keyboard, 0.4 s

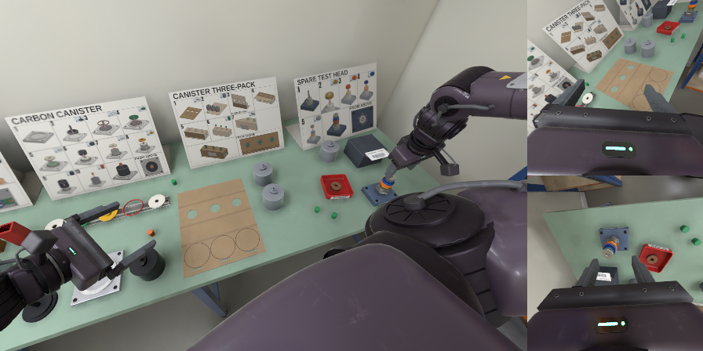R 406 464 419, 15 97 21, -93 21 -30, 60. L -287 416 210, 42 45 79, 74 34 -58, 110. Base. Camera 654, 0 76 65, 100 0 0

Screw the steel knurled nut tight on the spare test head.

esc
